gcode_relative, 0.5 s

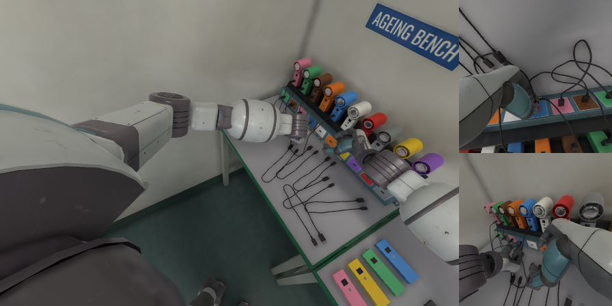R 711 -29 137, 18 68 -71, 97 -25 0, 32, tips 24 22 136, 24 95 138, 9 54 93. L 847 86 48, 98 -12 -17, 18 10 98, 0, tips 22 -49 153, 25 -70 155, 9 -55 79. Base. Camera 105 41 743, 48 31 -82, 54 -84 0

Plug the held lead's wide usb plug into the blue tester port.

T2 G91 G1 X1.1 Y-0.8 Z-0.3 A-2.0 B1.3 C0.4 S0.2
